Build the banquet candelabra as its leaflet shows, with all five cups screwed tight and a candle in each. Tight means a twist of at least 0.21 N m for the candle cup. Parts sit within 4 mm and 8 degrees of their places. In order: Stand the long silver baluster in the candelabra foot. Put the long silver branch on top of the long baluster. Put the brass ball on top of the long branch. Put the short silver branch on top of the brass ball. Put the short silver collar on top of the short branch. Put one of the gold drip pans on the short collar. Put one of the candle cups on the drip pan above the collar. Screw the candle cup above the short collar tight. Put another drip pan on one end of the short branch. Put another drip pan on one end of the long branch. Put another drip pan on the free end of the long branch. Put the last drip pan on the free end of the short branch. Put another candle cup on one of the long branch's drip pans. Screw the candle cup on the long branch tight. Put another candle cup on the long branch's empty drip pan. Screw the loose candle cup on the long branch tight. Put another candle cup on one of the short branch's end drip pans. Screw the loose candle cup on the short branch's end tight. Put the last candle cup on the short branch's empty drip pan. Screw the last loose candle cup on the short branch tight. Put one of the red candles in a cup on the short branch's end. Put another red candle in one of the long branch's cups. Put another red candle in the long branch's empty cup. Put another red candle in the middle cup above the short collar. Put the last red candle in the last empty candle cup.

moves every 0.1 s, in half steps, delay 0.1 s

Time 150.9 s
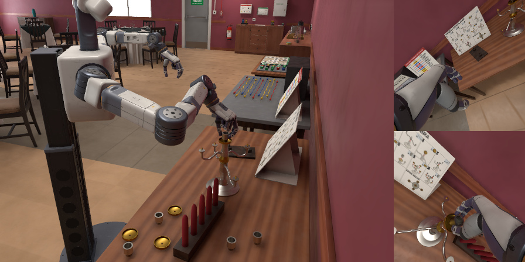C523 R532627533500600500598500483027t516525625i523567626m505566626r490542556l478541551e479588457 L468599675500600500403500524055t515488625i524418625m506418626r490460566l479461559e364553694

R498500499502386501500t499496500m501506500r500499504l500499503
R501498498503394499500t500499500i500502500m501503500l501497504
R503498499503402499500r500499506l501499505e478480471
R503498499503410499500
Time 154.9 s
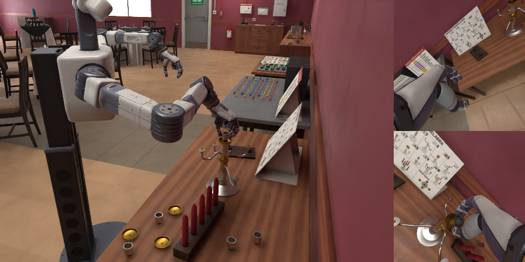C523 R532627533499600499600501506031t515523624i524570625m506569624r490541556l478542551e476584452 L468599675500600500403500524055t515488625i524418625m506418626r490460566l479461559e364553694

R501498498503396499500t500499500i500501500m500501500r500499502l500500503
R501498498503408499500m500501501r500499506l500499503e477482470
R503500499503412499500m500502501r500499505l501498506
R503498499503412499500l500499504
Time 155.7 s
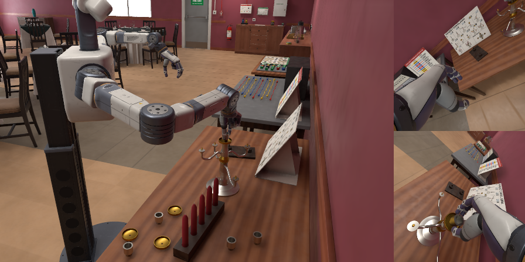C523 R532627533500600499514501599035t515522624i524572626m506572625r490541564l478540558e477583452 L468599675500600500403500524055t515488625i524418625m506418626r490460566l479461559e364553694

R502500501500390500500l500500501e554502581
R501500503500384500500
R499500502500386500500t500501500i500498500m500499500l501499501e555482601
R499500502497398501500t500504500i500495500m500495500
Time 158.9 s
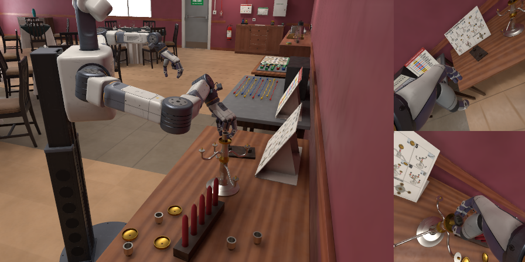C523 R532627533500600500583500445023t515527624i524565625m506564625r490543556l478542551e486582467 L468599675500600500403500524055t515488625i524418625m506418626r490460566l479461559e364552694

R502500501500440500500t500498500i500502500m500502500
R500500500500412500500t500496500i500504500m500504500
R500502500500396500500t500495500i500507500m500506499r500499502l500499501e452486425
R498500499500388500500m500506500r500498503l501498503
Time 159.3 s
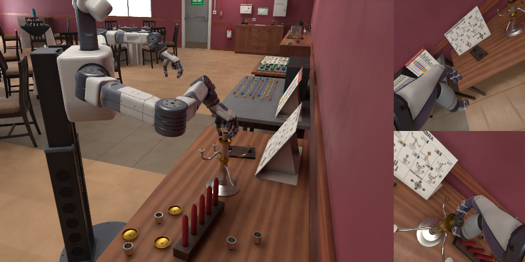C523 R533627533500600500600500491029t515523624i524567625m506567625r490543556l478542551e479580455 L468599675500600500403500524055t515488625i524418625m506418626r490460566l479461559e364553694

R498500499502392501500t500499500m500503500r500498507l501497504e455482441
R498500499503402499500r500500504l501499505
R501500498503408499500r500500503
R501500498502412501500r500500502l500500503
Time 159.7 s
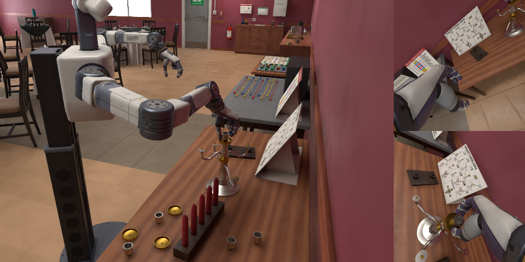C523 R532627533500600499579501561036t515521624i524572625m506572625r490541562l479539556e472578446 L468599675500600500403500524055t515488625i524418625m506418626r490460566l479461559e364552694

R502500501502416501500r500500502e507498507
R499500502502414501500r500500502l500500502
R500500500500410500500r500500502
R500502500500404500500
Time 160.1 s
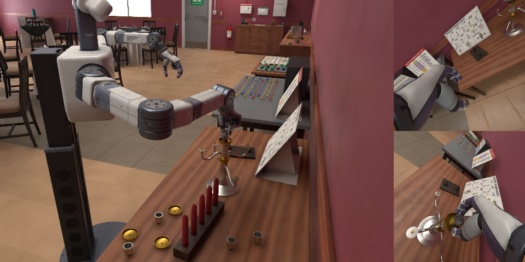C523 R532627533500600499529501596036t515521624i524572625m506572625r490541564l478539559e475579450 L468599675500600500403500524055t515488625i524418625m506418626r490460566l479461559e364553694

R502502501502396501500r500499501
R502500501502390501500
R500500500500386500500e559498596
R499500502498386499500t500503500i500497500m500497500e554480600
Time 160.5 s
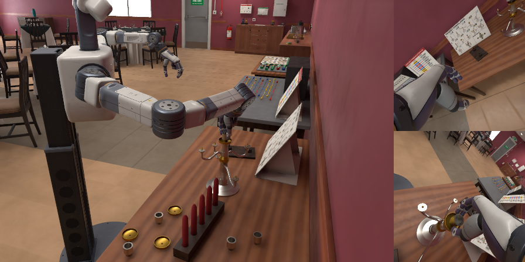C523 R533627533500600501455499590036t515521624i524572625m506572625r490540566l478539559e485582465 L468599675500600500403500524055t515488625i524418625m506418626r490460566l479461559e364553694

R499498502498404499500t500505500i500496500m500496500
R500498500497430501500i500496500m500496500
R499500497497476501500t500504500i500496500m500496500
R501500498497524501500t500502500i499500500m499500500
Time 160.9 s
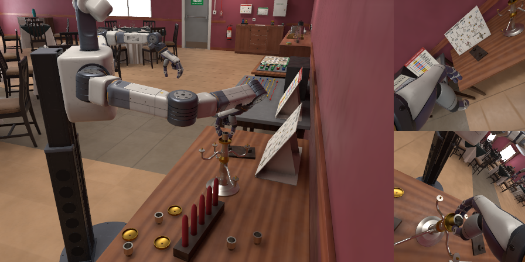C523 R532627534500600501413499549028t515525624i524568625m506568625r490540566l478539559e491579478 L468599675500600500403500524055t515488625i524418625m506418626r490460566l479461559e364553694

R499502497498570499500t501511497i499496499m500496499r500500499l501500499e475504436
R499502497498600499500t503523492i498490497m500491496r500500497l501500497
R498500496500612500500t504532487i498485495m500486494e449500399
R497500498502616501500t505529488r500500497
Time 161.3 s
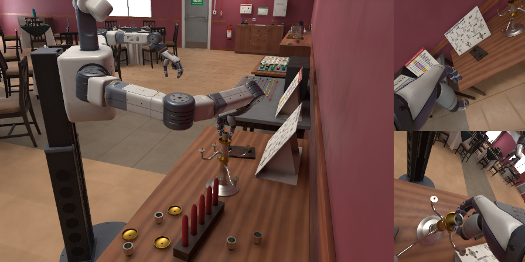C523 R533627533500600499449501586022t513529623i523566625m506565624r490540564l479539557e484580462 L468599675500600500403500524055t515488625i524418625m506418626r490460566l479461559e364553694

R496498499501610498500t506529489i498484495m499486495r500500497l501500498
R497498501501602498500t507528489m499487495l501501498e450480431
R496498502501596498500t507525491i499486496m499488496r500500497l500501498
R496498502501588498500t506522493i499489497m500491497l500500498
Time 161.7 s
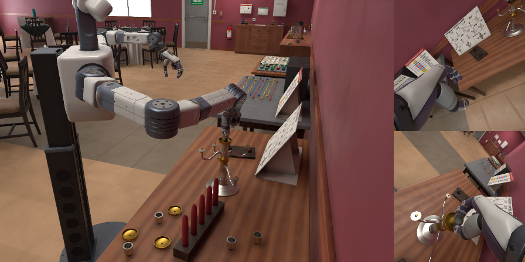C523 R533627533500600499523501597021t513530623i523566625m506564624r490540561l479540555e474577448 L468599675500600500403500524055t515488625i524418625m506418626r490460566l479461559e364553694

R498498503503584499500t506518495i499491498m500493498r500501497l500500498
R498500503500584500500t506515496i498492498m500495498l500501498
R497500505500584500500t505513497i498493499m500496499r500501498l500501498
R497500505501586498500t504510498i499495499m500498499r500501498
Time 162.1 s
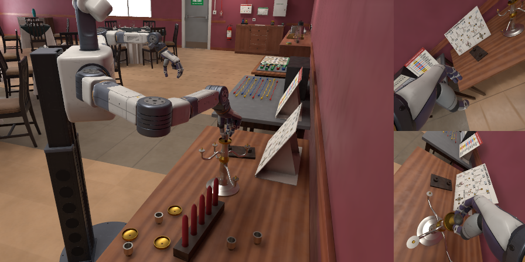C523 R533627533499600499575501566021t514529624i524566625m505564624r490541558l478541552e472575446 L468599675500600500403500524055t515488625i524418625m506418626r490460566l479461559e364553694

R499500504501594498500t504509498l500501499
R499500504498604499500t504508498m501499499r500501499
R501500506498612499500r499502499
R501500506498614499500t504509497m500498499e558508586
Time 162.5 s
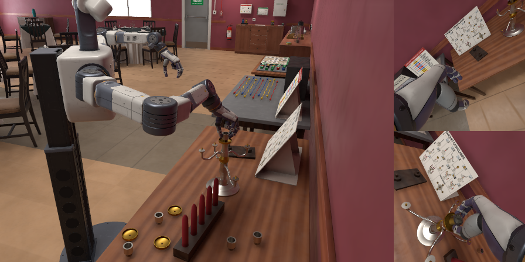C523 R532627533499600500600501502022t514528624i524567625m506565624r490542556l478542551e480577455 L468599675500600500403500524055t515488625i524418625m506418626r490460566l479461559e364553694

R501500506498598499500t505513497i499493498m500496499
R502498504498572499500i499494498
R502500504498526499500t502505499i500498499m500499499
R503500502498476499500t500499500i500501500m500501500
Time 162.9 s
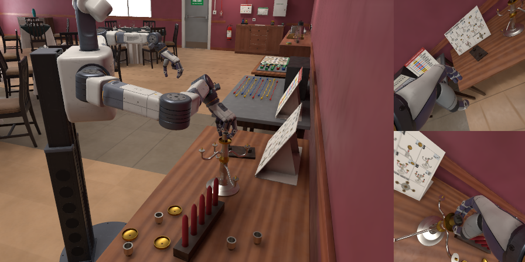C523 R532627533500600500583501445022t513528624i524566625m506564624r489543556l478542551e486578467 L468599675500600500403500524055t515488625i524418625m506418626r490460566l479461559e364553694

R503500502500432500500t500497500i500503500m500503500e472488448
R503500502500402500500t500495500i500505500m500505500
R500500500500390500500i500504500
R498500499501386498500e447490429
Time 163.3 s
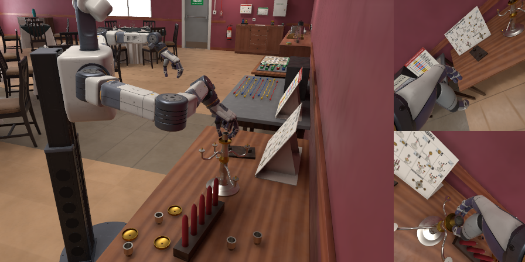C523 R533627533499600499600501493031t513524624i524570625m506568624r489543556l478542551e479577454 L468599675500600500403500524055t515488625i524418625m506418626r490460566l479461559e364553694

R500498500501394498500t501499500m500502500r500498502l500499501e457482445
R501498498501406498500m501502501r500499503l501498505
R503500499503412499500t502499500r500498507l500499503
R503500499503416499500r501498505l501499505
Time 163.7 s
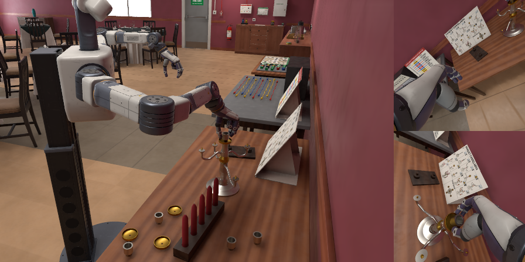C523 R532627533500600499579501562034t514522624i524571625m506571625r490542558l478540554e472574446 L468599675500600500403500524055t515488625i524418625m506418626r490460566l479461559e364553694

R503500499503418499500r500500502l501499504e506502506
R500500500502416501500r500500502
R500498500500410500500r500500502l500499502e524506528
R500500500500404500500r500500502l500500502
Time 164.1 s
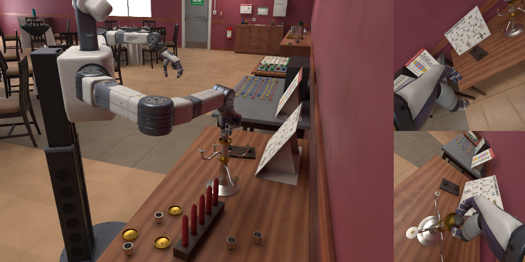C523 R532627533499600499530501595035t515522624i524571625m507572625r490541563l479539558e475576449 L468599675500600500403500524055t515488625i524418625m506418626r490460566l479461559e364553694

R502500501500398500500r500500502
R499502502500390500500r500500502e556514583
R499502502500386500500
R500500500500386500500t500503500i500498500m500497500e554494603
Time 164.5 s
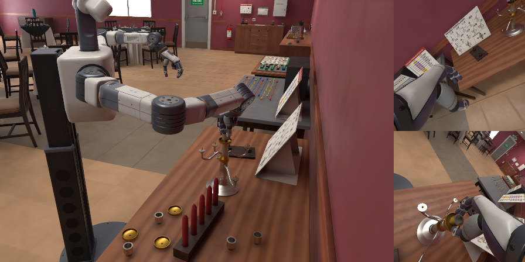C523 R533627533501600500456500590035t515522624i524571625m507572625r490540565l478539560e485578465 L468599675500600500403500524055t515488625i524418625m506418626r490460566l479461559e364553694

R500500500499402502500t500504500i500496500m500495500
R500498500497428501500
R500500500497476501500t500503500i500496500m500496500
R499500497497524501500t500499500i500501500m499500500
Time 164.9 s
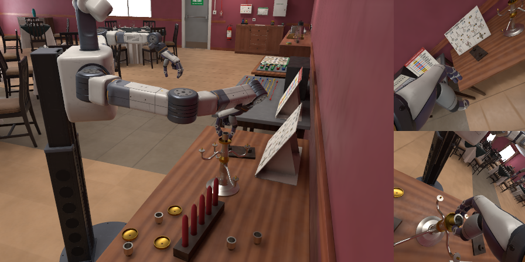C523 R533627534500600501413499549028t515525624i524568625m507567625r490540566l478539560e491577478 L468599675500600500403500524055t515488625i524418625m506418626r490460566l479461559e364553694

R499502497498568499500t501510498i499497499m499496498r500500499l500500499e474500435
R499500497498598499500t502522493i498491497m499490496r500500497l501500497
R498498499500614500500t504533487i498483495m500484493
R498498499502616501500m500485494r500500497e441492401
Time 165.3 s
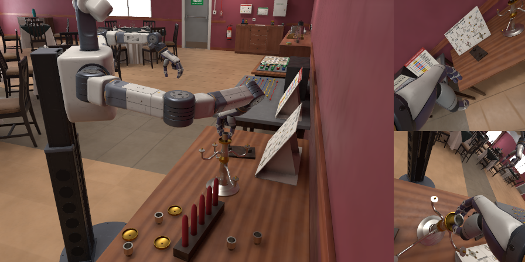C523 R533628533500600499449501586022t515529623i523566624m506565624r490540564l479539558e484578462 L468599675500600500403500524055t515488625i524418625m506418626r490460566l479461559e364553694

R497498501503608499500i498484495m500485494r500500497l501500497
R497498501501600498500t504529489m499485494
R499498502501594498500t504526491i498487496m499486495r500500497
R499498502501586498500t504522493i498489497m499489496r500501497l500500498
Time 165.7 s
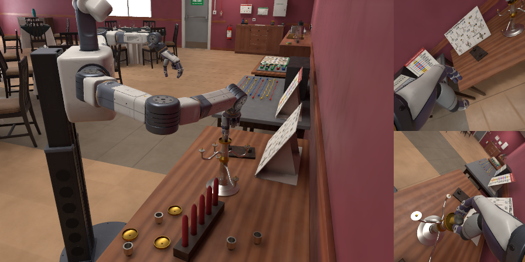C523 R533627533500600499522501597021t514529623i524565625m506564624r490540561l479539555e474574448 L468599675500600500403500524055t515488625i524418625m506418626r490460566l479461559e364553694

R499498502501580498500t503518495i498492498m500492497l500500498
R499500502500582500500t503514497i498494499m500494498r500501498l500500498
R499500502500584500500t502511497i499495499m500495498r500501498l500501498
R499500502500586500500t502508498i499496499m500496499
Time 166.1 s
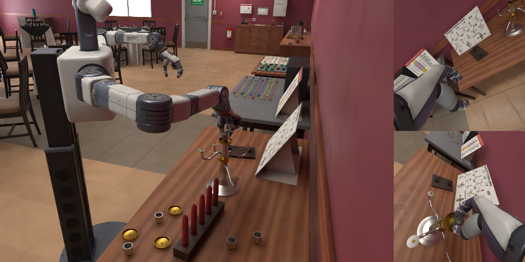C523 R532627533499600500573501568022t515528624i524566625m506564625r490541558l479539553e472572446 L468599675500600500403500524055t515488625i524418625m506418626r490460566l479461559e364553694

R499500502500592500500t502507498r499501499
R501500503498602499500t502509498m500495498r499501499l500501499
R501500503498610499500t503512497i499493498m500494497
R501500503498612499500t503516496i499492498m500493497r500501499e555504580
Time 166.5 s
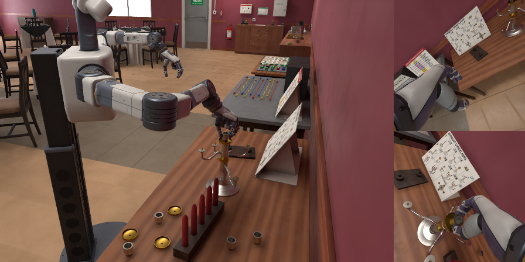C523 R532627533499600500600501506023t515528624i523566625m506565625r490542556l478541551e479573455 L468599675500600500403500524055t515488625i524418625m506418626r490460566l479461559e364553694

R501500503498600499500t503517495m500492497l500501500
R501498503498580499500t503520494i499490497m500491497
R502498501497550501500
R502498501497522501500
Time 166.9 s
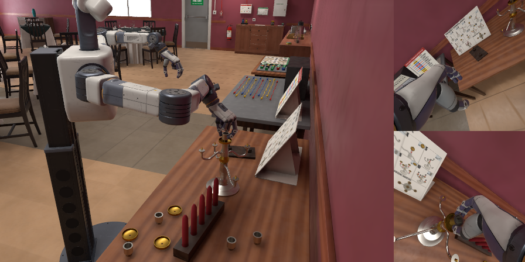C523 R532627533500600501583500444022t514528624i524565625m506564625r490543556l478542551e487575468 L468599675500600500403500524055t515488625i524418625m506418626r490460566l479461559e364553694

Rt504518495i498492498m499491497
Rt504517495
Ri498493498m499492497
R502500501500496500500t503511497i499495498m500495498
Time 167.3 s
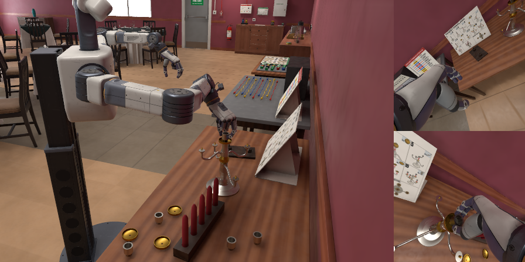C523 R532627533500600500580500440022t515528624i524565625m506564625r490543556l478542551e487575469 L468599675500600500403500524055t515488625i524418625m506418626r490460566l479461559e364553694

R502500501500476500500t500503500i500498500m500499500
R502500501500450500500t500499500i501501500m501502500e480486458
R502500501500418500500t499497500i501503500m501504500
R500502500500398500500t500496500i500506500m500506500
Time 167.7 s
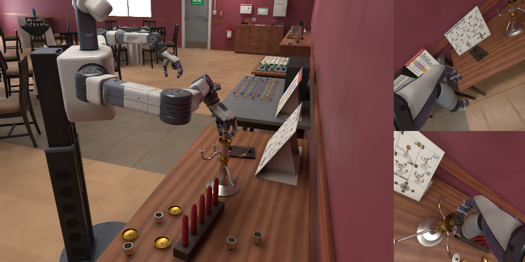C523 R533627533500600500593500462025t515526624i524566625m506566625r490543556l478542551e483573461 L468599675500600500403500524055t515488625i524418625m506418626r490460566l479461559e364553694

R499500497500390500500t500496500m500506500r500499502l500500503
R498500496500390500500m500504500r500498506l501498505e449490432
R499500497503400499500t500499500r500498505l501498506e462480453
R500500500503412499500r500498504l500499503
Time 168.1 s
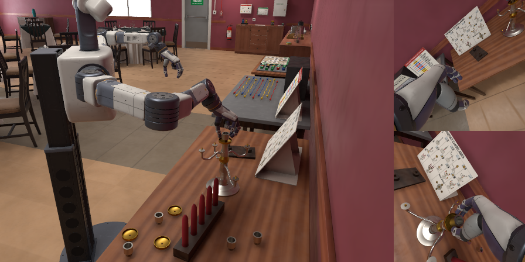C523 R532627533500600499592501538035t515522624i524571625m506572625r490541560l478541555e474571448 L468599675500600500403500524055t515488625i524418625m506418626r490460566l479461559e364553694

R500500500502418501500r500498503l500500502
R501500498502420501500r500499503l500500502
R503500499503420499500
R502500501501418498500r500500502
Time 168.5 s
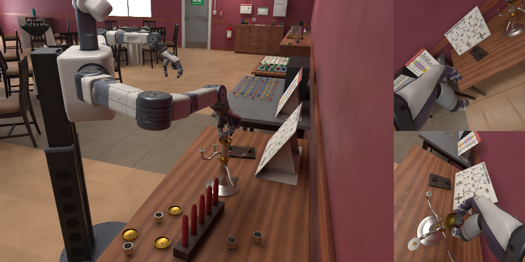C523 R532627533500600499555501583035t515522624i524571625m506572625r490539564l478540558e473572446 L468599675500600500403500524055t515488625i524418625m506418626r490460566l479461559e364553694

R500502500500412500500r500500502e523540530
R500500500500406500500r500501501l501499501
R500502500500396500500r500501501
R502500501500388500500
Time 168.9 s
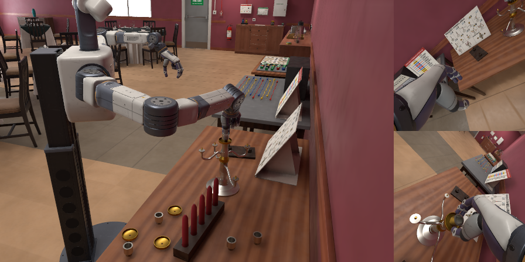C523 R533627533500600500494500600035t515522624i524572625m506572625r490540566l479540559e479579455 L468599675500600500403500524055t515488625i524418625m506418626r490460566l479461559e364553694

R499502502499386502500e557504598
R499500502499386502500t500505500i500496500m500496500e555488606
R500498500497406501500
R500500500497432501500t500505500i500496500m500495500
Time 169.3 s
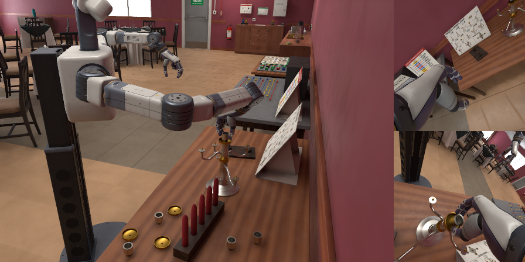C523 R533627533500600501424499565031t515524624i524570625m506570625r490540566l479539560e490578475 L468599675500600500403500524055t515488625i524418625m506418626r490460566l479461559e364552694

R499500497497480501500t500501500m500498500
R499500497498530499500t501507498i500497499m500498499r500500499l500500499e493498474
R499500497498574499500t502520494i499492498m500493497r500500497l500500498
R499500497498600499500t504531488i498486495m499487494l500500497
